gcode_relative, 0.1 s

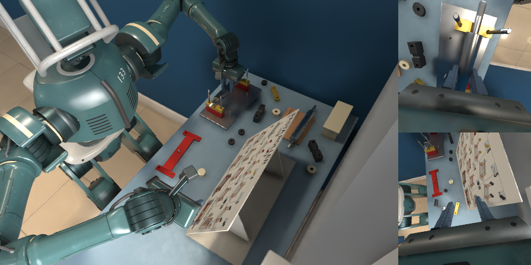R 458 -90 278, -7 57 -82, 100 5 -5, 50. L 236 431 92, 1 0 -100, -100 5 -1, 29. Base. Camera 698 -301 950, -40 45 -80, 81 59 -7

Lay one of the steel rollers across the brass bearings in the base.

T2 G91 G1 X0.1 Y1.0 Z-5.1 A0.0 B0.0 C0.0 S18.5
